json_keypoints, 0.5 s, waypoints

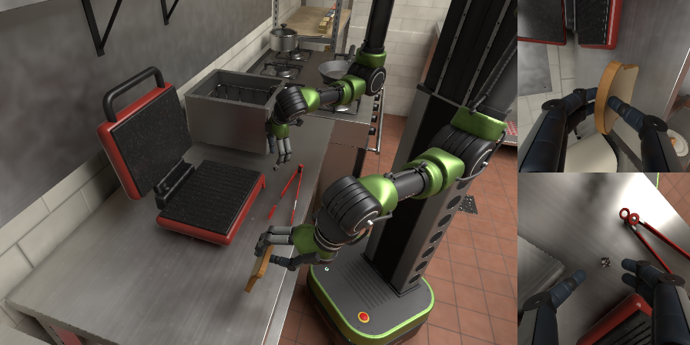R 413 -213 61, 0 0 -100, 2 100 0, 50, tips 0 -34 145, 12 33 146, -12 33 146. L 661 188 139, 58 -58 -57, -40 41 -82, 10, tips 0 14 145, 12 -13 146, -12 -13 146. Camera 871 575 703, -35 -70 -62, -90 44 1
{"right": {"points": [412.7, -213.1, 180.7, 411.9, -248.1, 60.7, 413.6, -178.4, 60.6], "thumb": [0.0, -33.8, 145.3], "index": [11.5, 33.0, 146.3], "middle": [-11.5, 33.0, 146.3]}, "left": {"points": [591.1, 258.0, 207.7, 654.8, 194.6, 126.8, 666.9, 182.4, 151.4], "thumb": [0.0, 14.0, 144.8], "index": [11.5, -13.2, 146.0], "middle": [-11.5, -13.2, 146.0]}}

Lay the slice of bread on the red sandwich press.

{"right": {"points": [412.8, -214.2, 180.9, 412.0, -249.4, 60.8, 413.6, -178.7, 60.9], "thumb": [0.0, -35.3, 145.9], "index": [11.5, 32.6, 146.3], "middle": [-11.5, 32.6, 146.3]}, "left": {"points": [599.6, 107.8, 258.6, 663.5, 43.6, 178.5, 675.1, 31.8, 202.6], "thumb": [0.0, 13.4, 144.7], "index": [11.5, -13.1, 145.5], "middle": [-11.5, -13.1, 145.5]}}
